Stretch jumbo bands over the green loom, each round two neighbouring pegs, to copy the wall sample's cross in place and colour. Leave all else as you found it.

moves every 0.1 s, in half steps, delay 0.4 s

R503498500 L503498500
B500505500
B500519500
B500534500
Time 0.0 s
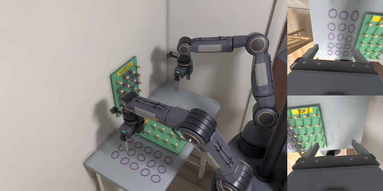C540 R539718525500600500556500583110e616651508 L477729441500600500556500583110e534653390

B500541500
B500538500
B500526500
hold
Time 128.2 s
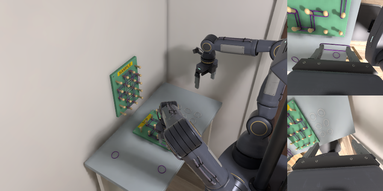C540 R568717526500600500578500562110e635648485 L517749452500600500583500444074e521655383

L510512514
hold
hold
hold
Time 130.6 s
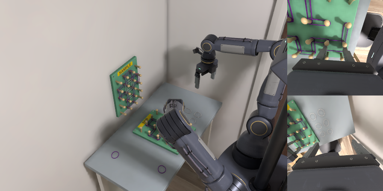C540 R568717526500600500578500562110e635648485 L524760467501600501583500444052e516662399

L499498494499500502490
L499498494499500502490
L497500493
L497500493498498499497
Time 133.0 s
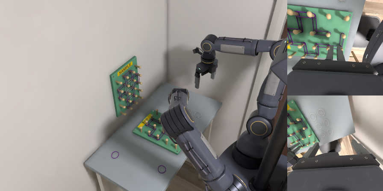C540 R568717526500600500578500562110e635648485 L529752474500600500583500444011e519661403

L453500400
L454506403
L452514405
L457532413
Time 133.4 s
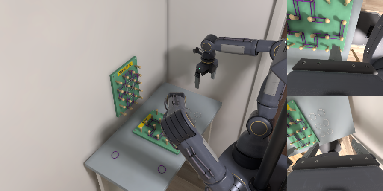C540 R568717526500600500578500562110e635648485 L523750462500600500583500444000e519657392

L462548422
L476550451
L491542479500500500500
L499524494
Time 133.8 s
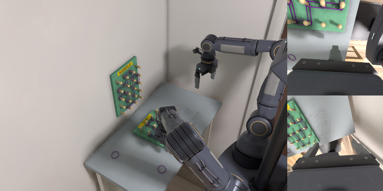C540 R568717526500600500578500562110e635648485 L513751442500600500583500444000e523654374

hold
hold
hold
hold
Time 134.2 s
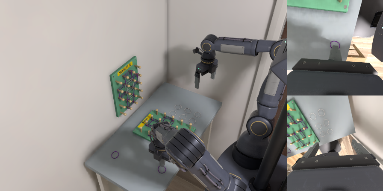C540 R568717526500600500578500562110e635648485 L507762430501600500583500444000e521655371

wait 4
L500512497
L498524496
L498526496
L500518497
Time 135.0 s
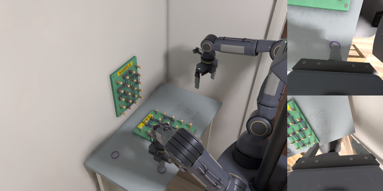C540 R568717526500600500578500562110e635648485 L507762430500600500583500444000e521655371

L501512498
L501506498500500500532
L501504498
hold
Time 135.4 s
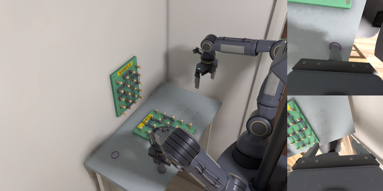C540 R568717526500600500578500562110e635648485 L506767430500600500583500444000e518656373

hold
hold
hold
hold
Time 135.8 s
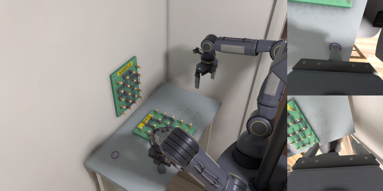C540 R568717525500600500578500562110e635648485 L506768430500600500583500444000e518656373

L499504502
L499502502
L499488502
L499468504
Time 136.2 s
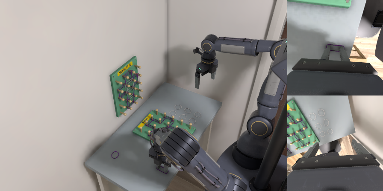C540 R568717525500600500578500562110e635648485 L507768430500600500583500444031e518656373

L506440509
L515420520500500500540
L527428544500500500540
L538450567500500500540
L545474581500500500540
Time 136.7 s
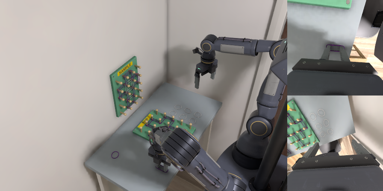C540 R568717526500600500578500562110e635648485 L507763431501600500583500444031e521655371

L547490585500500500536e474516565
L549498589
L548498588
L549498589
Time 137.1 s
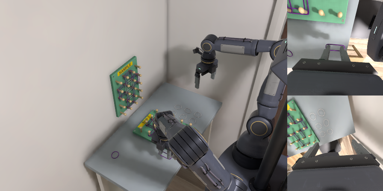C540 R568717525500600500578500562110e635648485 L512751439500600500583500444040e524653373

L547500585
L547502585
L545504579
L533510558
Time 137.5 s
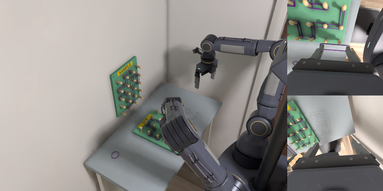C540 R568717526500600500578500562110e635648485 L522749459500600500583500444073e519657389

L520516534
L508510513
hold
hold
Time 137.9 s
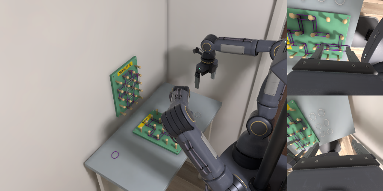C540 R568717526500600500578500562110e635648485 L532750477500600499583499444073e520661406

L500500497
hold
hold
L501500496
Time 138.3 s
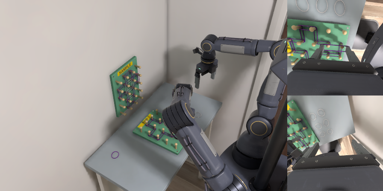C540 R568717526500600500578500562110e635648485 L534752482500600500583500444073e521663411

hold
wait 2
L501508498
L501520498
L500536497
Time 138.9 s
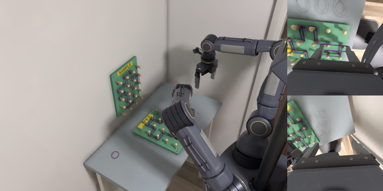C540 R568717526500600500578500562110e635648485 L534752482500600500583500444073e521663411

L497542493
L490528483
L484508474
L484498474
L488498479
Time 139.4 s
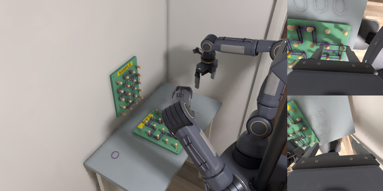C540 R568717526500600500578500562110e635648485 L534757482500600500583500444073e520665412

L492498484
L494500488499500502490
L495500489499500502490
L495500489496500502490
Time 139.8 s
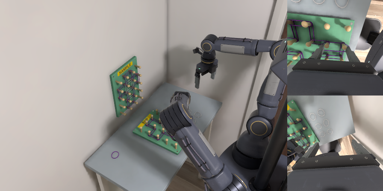C540 R568717526500600500578500562110e635648485 L532760479501600501583500444073e519665410

hold
L494500491497500500490
L496498492499500502490
L496498492499498502490
